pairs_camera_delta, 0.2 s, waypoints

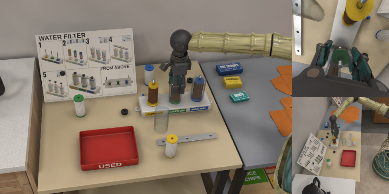R 131 -49 1503, -2 72 69, -17 -68 71, 56. Camera 1132, 2 -72 -70

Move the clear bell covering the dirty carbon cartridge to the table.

position x=-1 y=-5 z=-4 grip=-10
